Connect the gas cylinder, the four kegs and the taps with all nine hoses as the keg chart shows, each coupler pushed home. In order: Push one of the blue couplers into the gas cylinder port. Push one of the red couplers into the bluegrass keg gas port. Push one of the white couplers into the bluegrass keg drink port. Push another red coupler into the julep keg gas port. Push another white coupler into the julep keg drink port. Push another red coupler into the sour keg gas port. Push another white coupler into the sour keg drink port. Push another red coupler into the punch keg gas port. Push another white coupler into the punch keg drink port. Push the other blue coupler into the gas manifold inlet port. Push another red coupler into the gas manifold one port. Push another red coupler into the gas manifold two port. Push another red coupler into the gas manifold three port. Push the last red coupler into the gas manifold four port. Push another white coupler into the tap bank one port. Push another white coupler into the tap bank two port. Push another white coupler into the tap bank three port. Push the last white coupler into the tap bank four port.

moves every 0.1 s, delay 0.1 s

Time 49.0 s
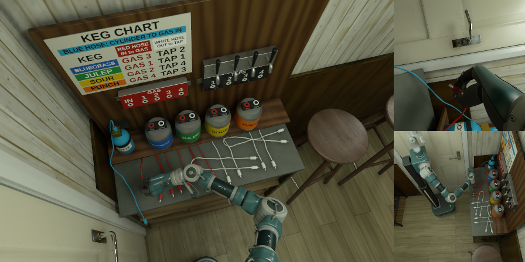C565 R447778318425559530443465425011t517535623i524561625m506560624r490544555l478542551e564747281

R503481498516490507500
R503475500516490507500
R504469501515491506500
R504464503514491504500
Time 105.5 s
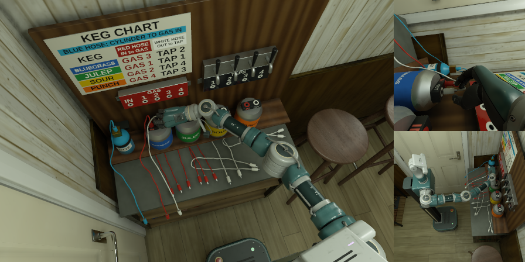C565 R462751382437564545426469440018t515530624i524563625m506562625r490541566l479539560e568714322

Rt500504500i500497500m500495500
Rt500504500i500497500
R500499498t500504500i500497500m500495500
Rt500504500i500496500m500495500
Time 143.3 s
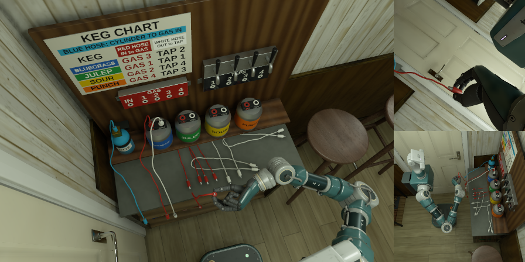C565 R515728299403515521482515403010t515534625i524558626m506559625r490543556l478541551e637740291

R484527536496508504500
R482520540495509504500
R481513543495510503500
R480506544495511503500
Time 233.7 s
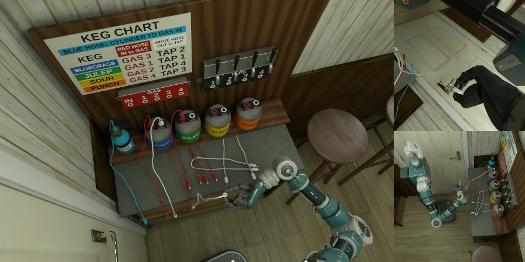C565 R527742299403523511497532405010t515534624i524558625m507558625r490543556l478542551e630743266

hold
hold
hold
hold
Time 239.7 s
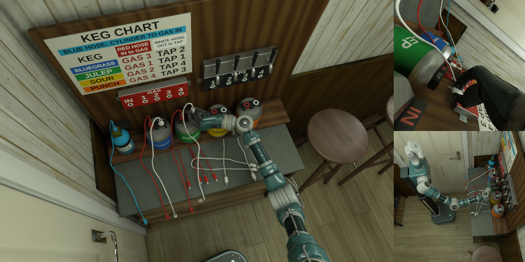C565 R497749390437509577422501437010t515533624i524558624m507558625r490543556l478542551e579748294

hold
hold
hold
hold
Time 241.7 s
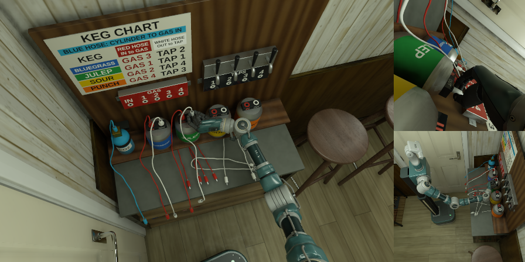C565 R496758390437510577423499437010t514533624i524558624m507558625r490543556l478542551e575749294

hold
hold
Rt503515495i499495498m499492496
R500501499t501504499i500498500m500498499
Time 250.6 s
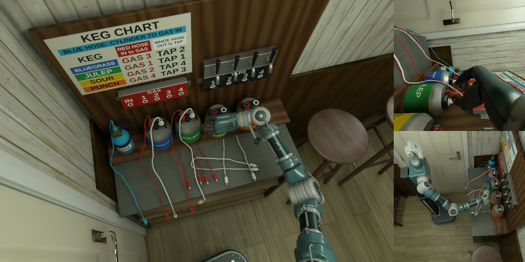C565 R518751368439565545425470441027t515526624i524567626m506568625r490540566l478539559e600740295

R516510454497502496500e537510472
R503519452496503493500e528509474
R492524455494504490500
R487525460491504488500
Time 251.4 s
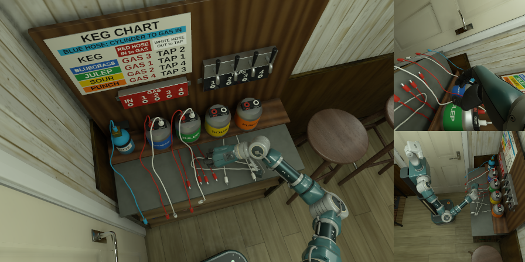C565 R515767340464587533413482454027t515526624i524567626m506568625r490540566l478539559e613742286

R492513487487503486500
R494515489487502486500
R493522491487502487500
R493531492487503487500
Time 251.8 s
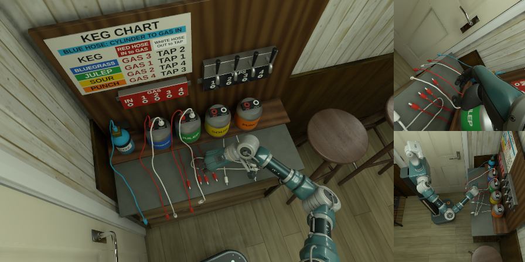C565 R513774336482597517409491460027t515526624i524567626m506568625r490540566l478539559e606741291

R493541494488503488500
R495548497491502490500
R496552499494501493500
R497550501496501495500
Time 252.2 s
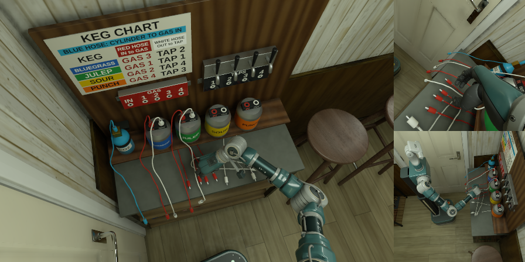C565 R511796334498600502407499464027t515526624i524567626m506568625r490540566l478539559e597745293

R498542501498501497500
R498532501499500498500
R499518500
hold
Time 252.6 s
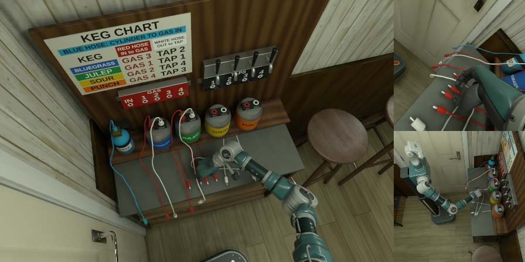C565 R511808335500600500407500464027t515526624i524567626m506568625r490540566l478539559e591748292

hold
hold
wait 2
R499499500
hold
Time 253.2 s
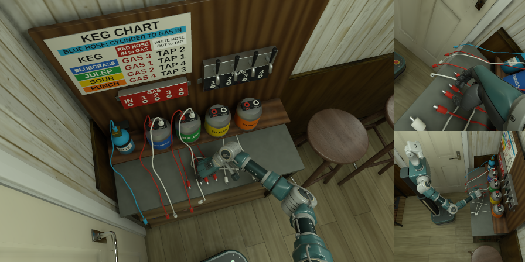C565 R511807335500600501407500464027t515526624i524567626m506568625r490540566l478539559e591748292

R499499500
hold
hold
hold
R502511500495500498500
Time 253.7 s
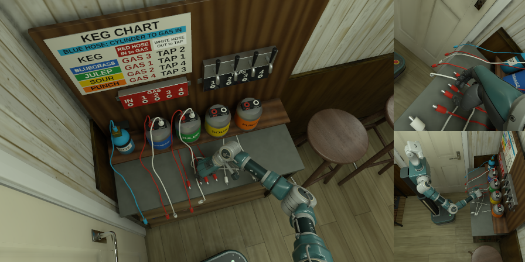C565 R511808335500600500407500464027t515526624i524567626m506568625r490540566l478539559e591748292

R504521500490500496500
R504525500491500496500
R502520500495500498500
R501512499
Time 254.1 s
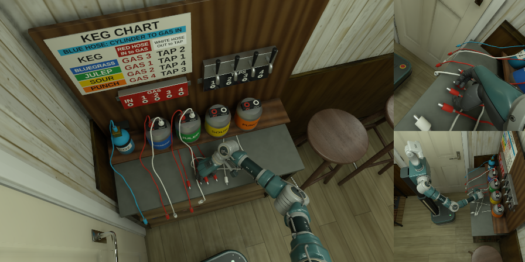C565 R513816336504599489407500464027t515526624i524567626m506568625r490540566l478539559e583748293

hold
hold
hold
R498502498
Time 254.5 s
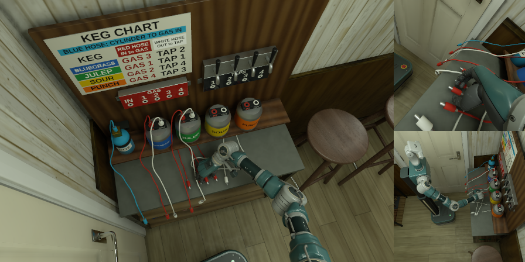C565 R513817335504599489407500464027t515526624i524567626m506568625r490540566l478539559e583748293

R497504498
R496505497
R496504497
R497505498
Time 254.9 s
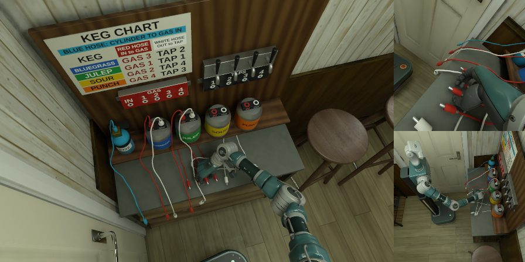C565 R511819335504599489407500464026t515526624i524567626m506567625r490540566l478539559e581749293

R499505498
R501506498500501499500m500501501
hold
R501505499m500502502
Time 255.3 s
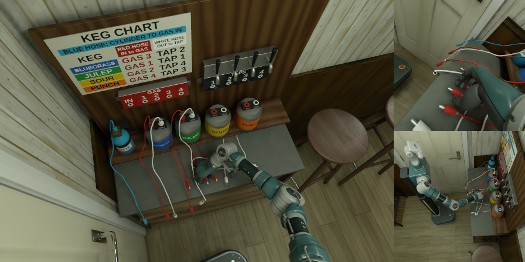C565 R511819335503599489406499465025t515526624i524567626m507565624r490540566l478539559e581749293

Rm499503502
Rm499504502
R500505498m499504502
R500505498500500498500m499505502
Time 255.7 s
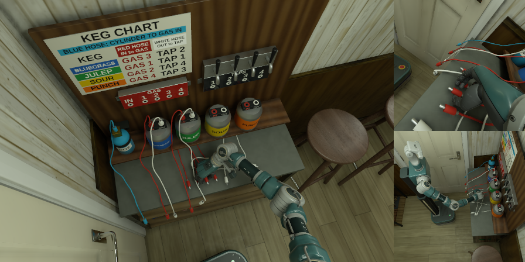C565 R511819335503599489406499465026t515526624i524567626m507565625r490540566l478539559e581749293

hold
hold
Rm499505502
R500504499t500504501i500495500m500497501
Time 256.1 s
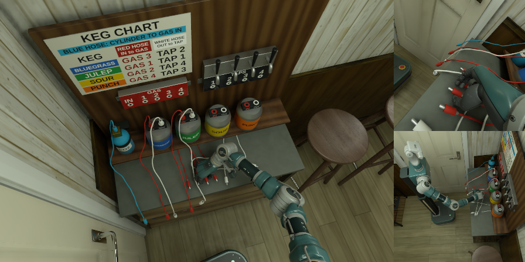C565 R511819335503599489406499465026t515526624i524567626m506566625r490540566l478539559e580749293

R500502499t500504500m500496500
R500501499t500505500i500494500m500495500
R500501499t500505500i500494500m500495500
Ri500494500m500495500
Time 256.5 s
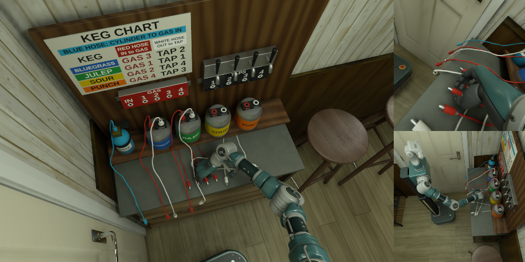C565 R511819335504599489406500465013t515531625i524560626m507559625r490540566l478539559e580749293

Rt500504500i500494500m500495500
Rt500501500i500497500m500499500
Rt501512497i499494498m499494498r500500499
Rt502523492i497489496m499489495r500500497l501500498
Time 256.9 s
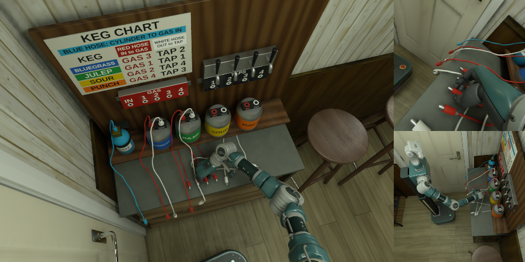C565 R511819335504599489406500465011t515532625i524557626m506557626r490540566l478539559e580749293

Rt503532487i497485494m499485493
Ri497485494r500500497l501501497
Rm498486493r500500497
Rt503527490i497487495m498487494l500500498
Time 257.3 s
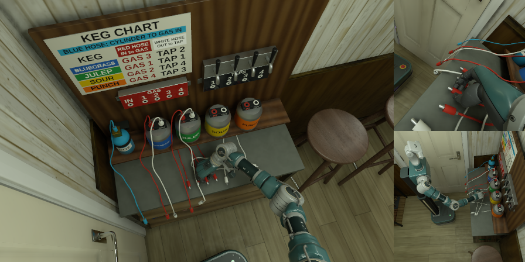C565 R511819335504599489406500465008t515533625i524556626m506557626r491540562l479540556e580749293

Rt502521492i497489496m498489495r500500497l500500498
Rt502516495i498492497m500492496l500500498
Rt501510497i499495498m499494498r499501499l500501499
hold
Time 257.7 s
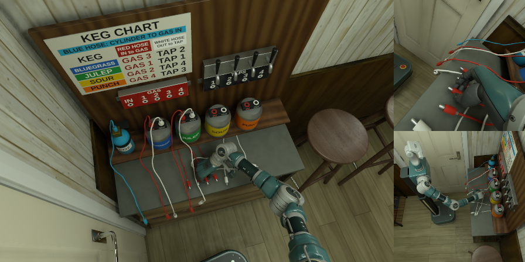C565 R511819335504599489406500465010t515532625i524557626m506557626r490540560l479540554e580749293

R500494499501500500500r500501501l500500501
R500484499502499500500t501512497i498494498
R500472499506498500500t501510498r500500501l500499501e517497500
R500465497512497500500t500504499r500500501l500500501e524496499
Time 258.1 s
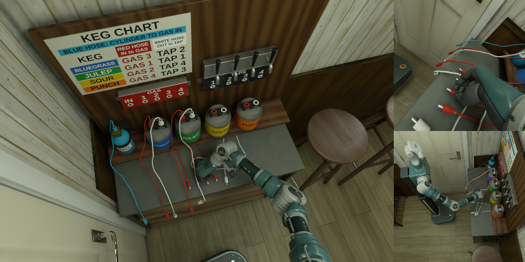C565 R511814336505600492407502464000t516542623i523552624m506552624r490541561l478540555e584748293

R501465496517496500500t500503499e527495498
R501470496519495500500t500498501i501501501m501500501r500499505l501499504
R500477497519495500500t500500502i501498501m501499501
R500482497519495500500
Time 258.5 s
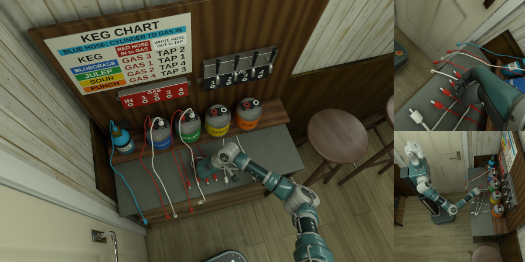C565 R512801336505598518409512460000t515540624i524553625m506552625r490540565l479539558e595746292

R501483497519494501500t500503500
R502483496518493503500t501510497i498495498m499495498r500501499
R502488497512495503500t502520491i497490496m499490495r500500497l500500498
Rt501510496i498494498m499494497l501500497
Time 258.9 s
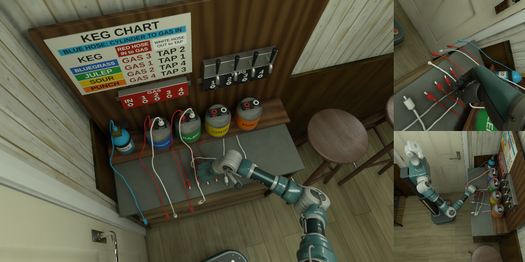C565 R512795335500591542412520456000t516544624i524550625m507550625r490540564l479539558e603745290

Rt500502499i500498499m500498499r500500497
R499500499500500500500r500500497l501501497
Rm499499500
Rm499499500r500501498l500501499
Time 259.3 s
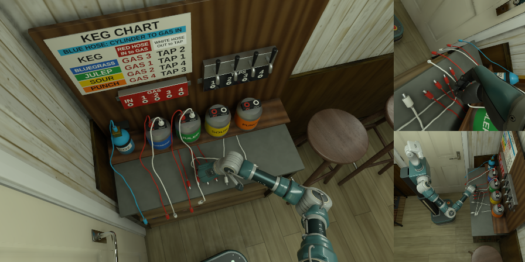C565 R512795336500591542413520456000t515542624i524551625m506550625r491540561l479540555e603745290

hold
R500500500496501500500t500498500i500503501m500504500r499501501l500500501
R500501501491503499500t500491500i500510501m501511500r500500502l500500503
R500503502486504499500t500485500i501512500m501515500r500498503
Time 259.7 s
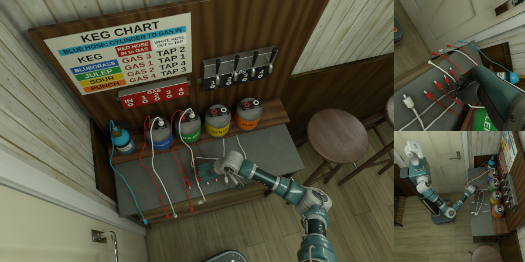C565 R513795336501594534411517457004t515538624i524556626m506557625r490541562l479540556e602744290

R500506502483504499500i500514499m500514500r500499503l500500503
R500510503482505499500m500508500
R500513503482505498500i499505500r500500502
R500518502482505498500r500500502l500499501
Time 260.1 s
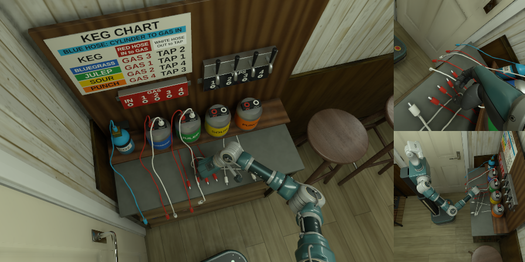C565 R513799336503599512409508459025t515527624i524567625m506567625r490540565l479540559e595745293

R500519502483504499500
R501518502486504499500r500501501
R501515501489503499500
R500509500494502500500
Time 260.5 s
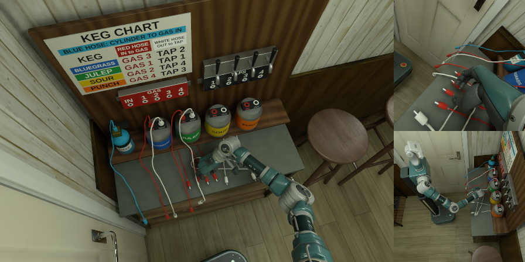C565 R513807337505599490407501463026t515527624i524567625m506567625r490540566l479539559e587746295

hold
hold
R500499498
R500501498
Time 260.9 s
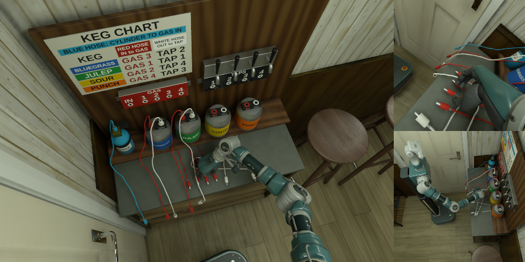C565 R513808337504599489407500464026t515527624i524567625m506567625r490540566l479539559e586746295

R498507498
R497514497
R496518496500501499500
R497518496
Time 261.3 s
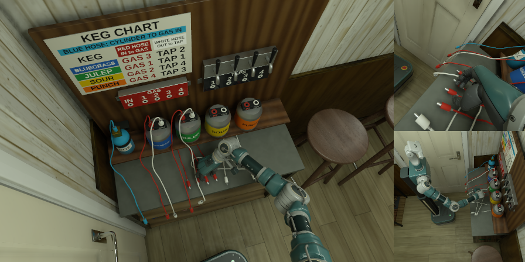C565 R512814336505599488406500465026t515527624i524567625m506567625r490540566l479539559e584747294

R498516498
R500513498
R499507498
hold
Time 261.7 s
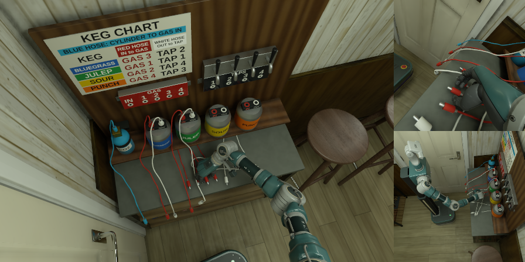C565 R512818336505599488406500465026t515527624i524567625m506567625r490540566l479539559e581749293

hold
R500499499
hold
hold
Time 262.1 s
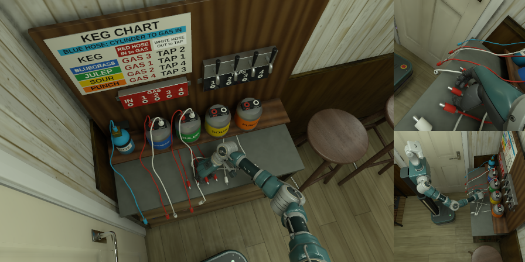C565 R512818336505599489406500465026t515527624i524567625m506567625r490540566l479539559e581749293

R501501500
R503503500
R503504500
R503505500
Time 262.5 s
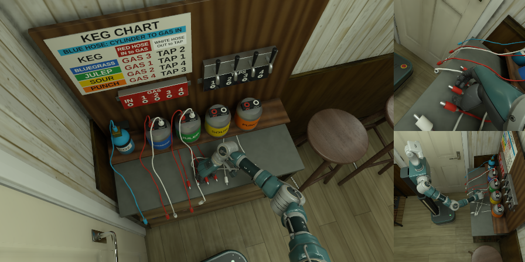C565 R513820336505599489406500465026t515527624i524567625m506567625r490540566l479539559e581749293

R501505500
R500505499
hold
hold
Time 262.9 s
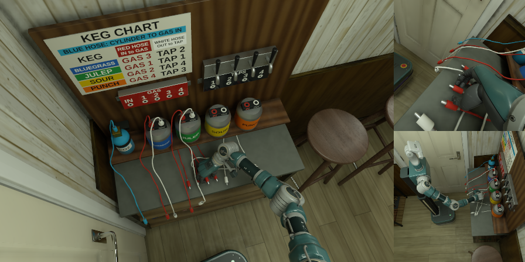C565 R513821336504599489406500465025t515527624i524567625m506566624r490540566l479539559e580749293

hold
Rt500503500i500496500m500498501
R501502499m500497501
Rt500504500i500496500
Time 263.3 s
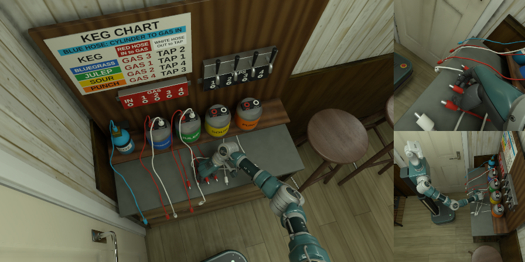C565 R513820336504599489406500465021t515529624i524564625m507565625r490540566l479539559e580749293

Rt500503500i500496500m500496501
Rt499503500i500496500
Rt499503500i500495500m500496500
Rt500503500i500495500m499495500
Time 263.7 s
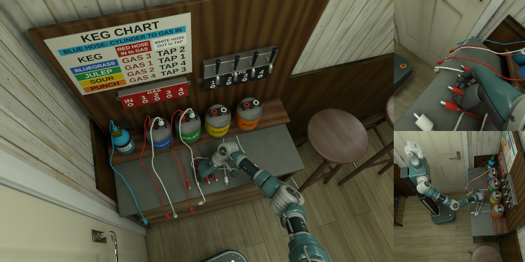C565 R513820336504599489406500465014t515532624i524560626m507562625r490540566l479539559e580749293

Rt500499500i500499500
Ri500501500m500499501
Rt501511497i499494498m500496498r500500499l500500499
Rt502522493i498488496m500492496r500500497l501500497
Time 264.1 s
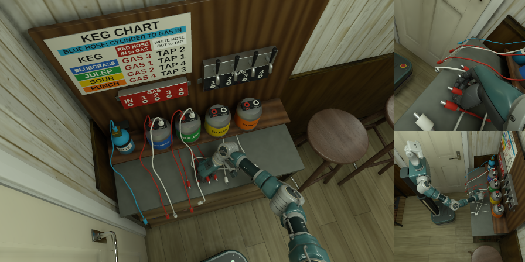C565 R513820336504599489406500465012t515532624i524559625m507560624r490540566l478539559e580749293

Rt503529488i497485494m499488494
Rt503527489r500500497l501501497
Rr500500497l501501497
R501500498
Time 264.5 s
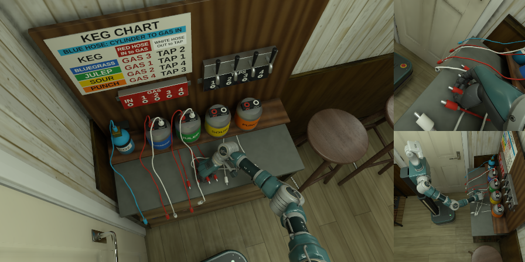C565 R513821336504599489406500465010t514534624i523558625m506560624r491540562l479540555e581749293

R501491498501499500500r500500497l500500498
R500481498503498500500
R499470497508495499500r499500497l500500498
R499467496512493498500
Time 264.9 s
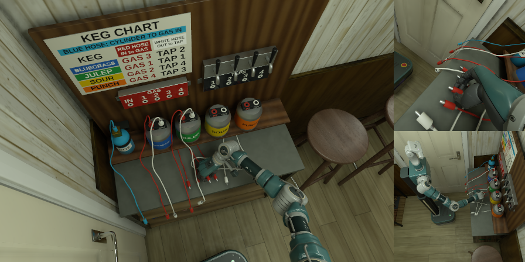C565 R514814336505600494408502462010t514534624i523558625m506560624r490540559l479540553e585747293

R499469496515491498500
R499475496516490498500r500501498l500501499
R498480496516489498500
R499484496516489499500
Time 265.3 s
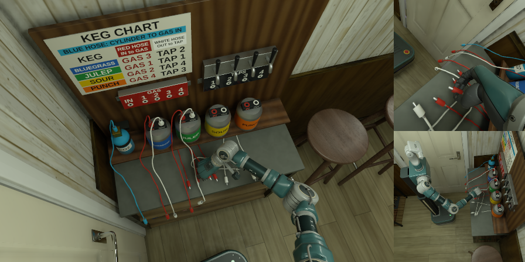C565 R513803336508598517414515451010t514534624i523558625m506560624r490541557l478541552e593744294

R499485496516489500500
R501486496516489501500r500502499l500501499
R501485496516488502500
R502484497515488505500
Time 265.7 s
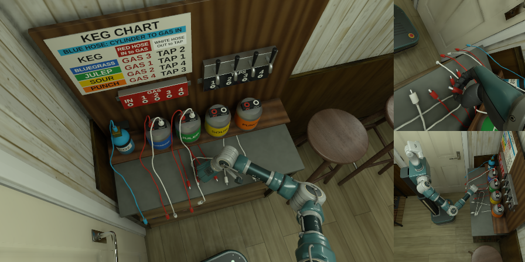C565 R513797336502592540422527443010t514534624i523558625m506560624r490542556l478542551e599742294

R503484497513488507500
R504484497511487509500
R504484498510487511500
R505485498508487512500
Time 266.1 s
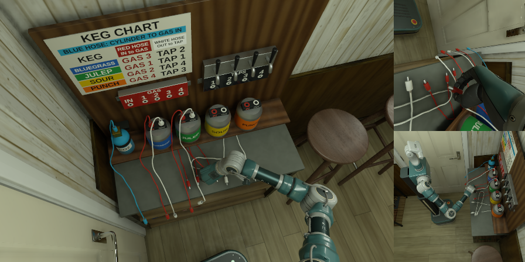C565 R514789336480582554431528433010t514534624i523558625m506560624r490543556l478542551e608740291

R505486498507487513500
R505486499505487514500
R505486499504488515500
R506487500503488515500
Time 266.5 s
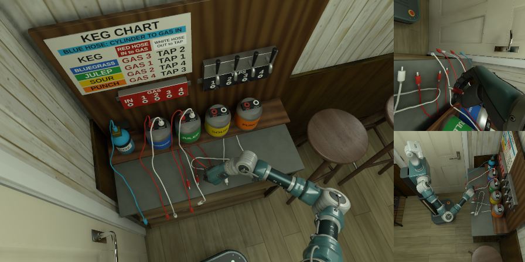C565 R515784336458573554438521424010t514534624i523558625m506560624r490543556l478542551e616738287

R506488499503488515500
R505487500503487515500
R505484501502487516500
R506479502502487515500
